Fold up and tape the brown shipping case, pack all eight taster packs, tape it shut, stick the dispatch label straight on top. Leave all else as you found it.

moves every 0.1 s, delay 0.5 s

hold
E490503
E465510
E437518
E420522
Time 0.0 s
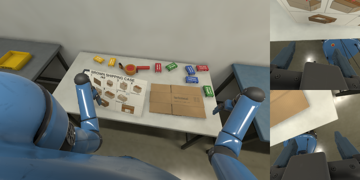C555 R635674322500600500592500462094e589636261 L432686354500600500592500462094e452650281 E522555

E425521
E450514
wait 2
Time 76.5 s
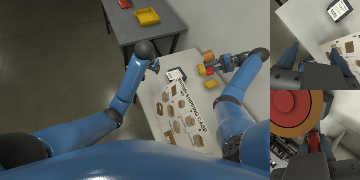C561 R609650373431569524540563434026e599617299 L524637357521591535587499450080e477634286 E500561

R464481534490515512500
R463480537490516512500
R465480539491516512500
R466479540491516512500
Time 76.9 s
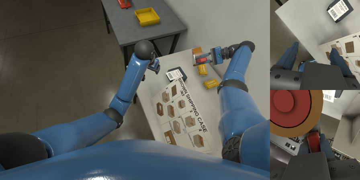C561 R595645382415551512523556420026e600603310 L524637357521591535587499450080e477634285 E500561

R466478539490517512500
R465476536490517512500
R466477528491515511500
R469479520493513509500
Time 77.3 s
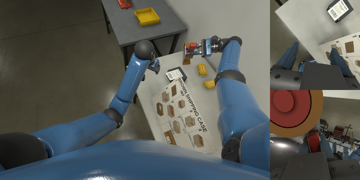C561 R577636400410536525491541409026e594601315 L525637357521591535587499450080e478634286 E500561

R476482514495510507500
R482486509496507506500
R490492505498504504500
R496497501500502501500
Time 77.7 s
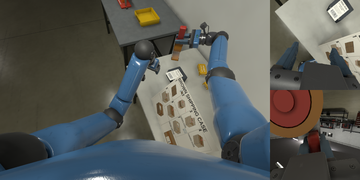C561 R562627415413526541463521409026e584605316 L525637357521591535587499450080e477634285 E500561

R500498500
hold
hold
hold
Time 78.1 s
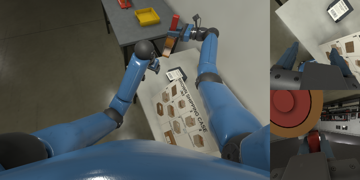C561 R554621420415522549452511413026e579610315 L525637357521591535587498450080e478634286 E500561

hold
R500497498 L499499499
hold
hold
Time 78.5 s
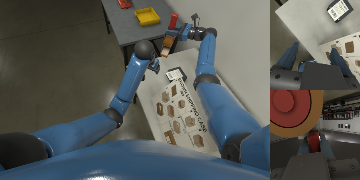C561 R553621421416521550451511413026e579610315 L525637357521591535587499450080e477634286 E500561

hold
B498499498
R500498499500500499500 B493498492
B485496485
B478493478
B471491471
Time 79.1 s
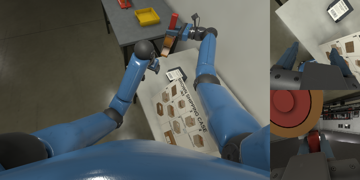C561 R553621420416521550451511413026e579611315 L524637357521591535587499450080e477634286 E500561

B465490464
B459489457
B453487452
B449486447
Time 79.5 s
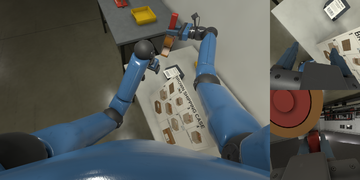C561 R553622420416523550452510413026e580610313 L525637356522591534587498450080e478634284 E500561

B444485442
B441485439
B438484437
B436483434
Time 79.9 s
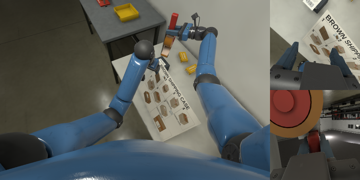C561 R553621420416522550451511413026e579611314 L524637357521591534587498450080e477634285 E500561

R498497498 B435483433
B435484433
B435484433
B436484435
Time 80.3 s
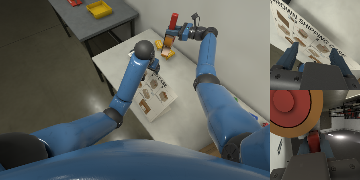C561 R553621420416522550451511413026e578611314 L524637357521591534587499450080e477634285 E500561

B439484437
B443485440
B446486444
B450486449
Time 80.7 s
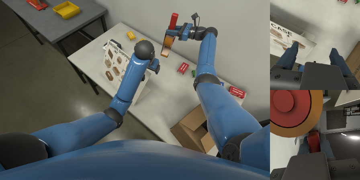C561 R553621420416522550451511413026e578611314 L524637357521591534587499450080e477634285 E500561

B456487454
B461489459
B467491466
B474492473
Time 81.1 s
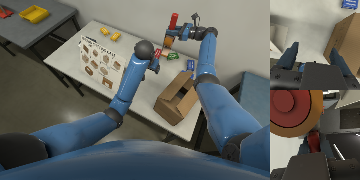C561 R553621421416522550451511413026e578611315 L524637357521591535587499450080e477634286 E500561

B481494480
B488496487
hold
hold
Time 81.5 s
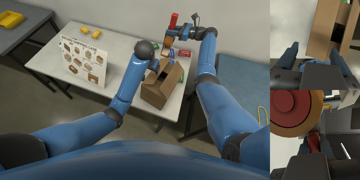C561 R553621421416522550451511413026e578611315 L524636357521591535587499450080e477634286 E500561

hold
hold
hold
hold
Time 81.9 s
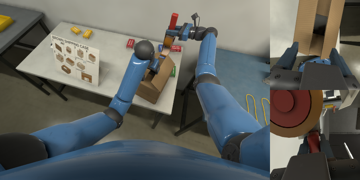C561 R553621421416522550451511413026e578611316 L524636357521591535587499450080e477634287 E500561

hold
hold
hold
R502499500 L502519499495500503500
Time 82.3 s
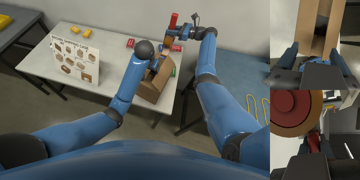C561 R553621420416522550451511413026e579611314 L524637357521591534587498450080e478634285 E500561

R506499498 L505537496490500507500
R508498498 L505541495488500508500
R508498498500501500500 L504538496489500507500
L502534497493500505500
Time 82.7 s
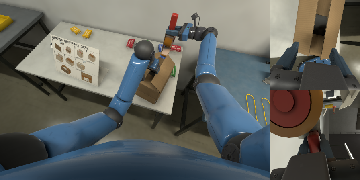C561 R553621420416522550451511413026e579611315 L524637357521591535587499450080e477634286 E500561

L500530498
L499527498
L498523499
L499515499
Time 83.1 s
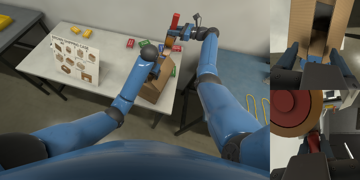C561 R556621420416522550451510414026e580610314 L526654356511598519587500450080e479633286 E500561

hold
hold
hold
hold
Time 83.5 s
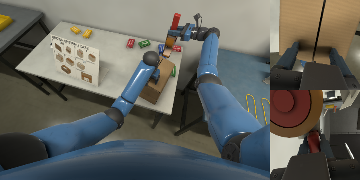C561 R556621420417523550451510414026e580610315 L527664356509598517587500450079e478634285 E500561

R501500501
hold
R501499501
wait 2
R499512499498500501500
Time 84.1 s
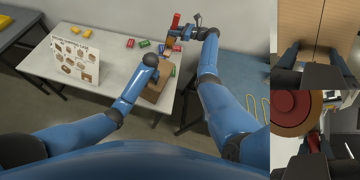C561 R556621420417522550451510414026e580610315 L527665356509598517587500450078e478635285 E500561

R498524498496500502500
R498523496496500502500
R497515494497500501500
R495508490
R492502487
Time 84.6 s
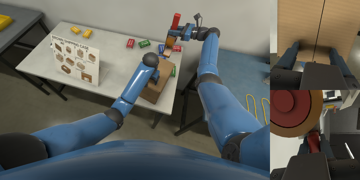C561 R557623420416523550451509414026e580610315 L527665356509598517587500450078e478635285 E500561

R492499487
R494498489
R495493491500499501500
R494487491501499500500
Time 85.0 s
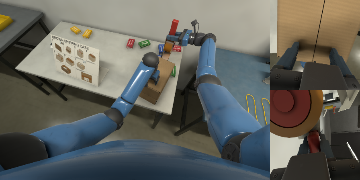C561 R555631417416523549450504413026e579614313 L527665356509598517587500450078e478635285 E500561

R493482489503499499500
R492481486505499498500
R490483483506499497500
R488485480508499496500
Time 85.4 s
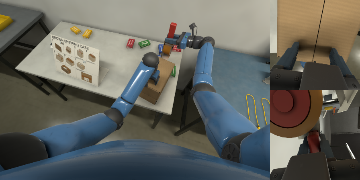C561 R552630413417523550450507414027e577621307 L527665356509598517587500450078e478635285 E500561

R486487477510499495500
R485490475510499495500
R485494475509499496500
R485498476508499496500
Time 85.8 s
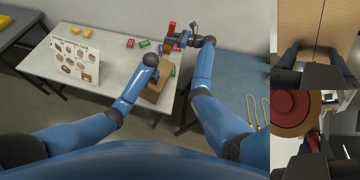C561 R550623408418523552451518415027e575626302 L527665356509598517587500450078e478635285 E500561

R485501476505499498500
R487503477502499499500
R488503479
R488502480
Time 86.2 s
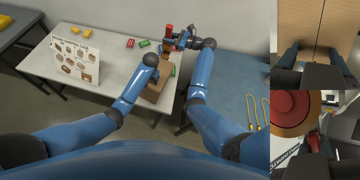C561 R544618398420522556454539420027e570635292 L527665356509598517587500450078e478635285 E500561

R488502480499500500500
R489502480 L499504499499500499487
R489502482 L497497500496502494500
R489502483 L494489502493503489471
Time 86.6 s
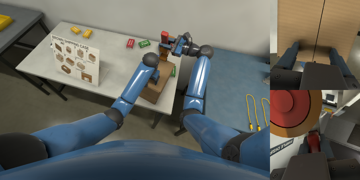C561 R538618388421520558456548424026e567640283 L527665356510598517587500450078e478635285 E500561

R490502485499499500500 L492486508492503487500
R492502487500499500500 L491489512493503486475
R493503488500500500500 L491494515493503486500
R493503488500500500500 L490498517492503487483
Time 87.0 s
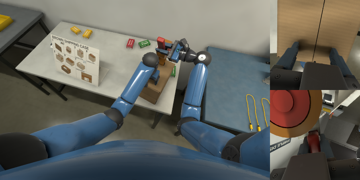C561 R532618378421520558456548424026e563644275 L526664356513598514586496449074e477635286 E500561

R493503487500500499500 L490500519492503487500
R493503487 L490501519493502486487
R492502488500500500500 L491504515493502487500
R491503486501500500500 L493508511493502488494
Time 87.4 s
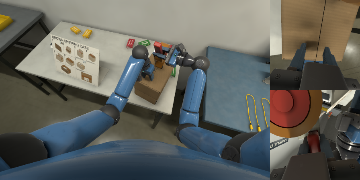C561 R529618372421520558457550424026e562646269 L523660359531595504581475447035e471633292 E500561

R487505478503499498500 L497514506495502490500
R483507470505499496500 L500517501496502493500
R479511461508500495500 L501512499498501496500
R476513457511500494500
